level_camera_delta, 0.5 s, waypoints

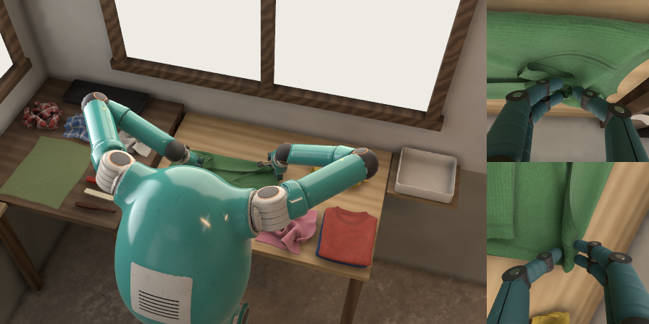R 81 1617 1394, -13 86 49, -22 -50 84, 16, tips 0 -17 146, 12 16 147, -12 16 147. L -226 1606 1412, 15 85 51, -96 -1 29, 12, tips 0 15 145, 12 -14 147, -12 -14 147. Base. Camera 2407, -2 75 66, 100 2 0

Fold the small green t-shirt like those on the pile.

R501500465455499488504t500497500i500502501m500502501 L489496464473500508510t500505500i500495500m500495500 B500500500
